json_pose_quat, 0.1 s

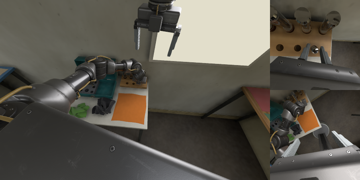R 451 75 533, 0 0 -100, 0 -100 0, 110. L 668 174 52, 42 4 -91, 8 -100 0, 34. Base. Head 20 55. Camera 118 25 741, 54 20 -82, 34 -94 0
{"right": {"position": [0.451, 0.075, 0.533], "rotation": [0.000, 1.000, 0.000, 0.000], "gripper": 0.110}, "left": {"position": [0.668, 0.174, 0.052], "rotation": [0.010, -0.976, -0.040, -0.214], "gripper": 0.034}, "base": [0.000, 0.000, 0.000], "head": [0.348, 0.959]}

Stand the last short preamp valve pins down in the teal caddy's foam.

{"left": {"position": [0.667, 0.174, 0.053], "rotation": [0.011, -0.976, -0.039, -0.216], "gripper": 0.032}, "head": [0.350, 0.958]}
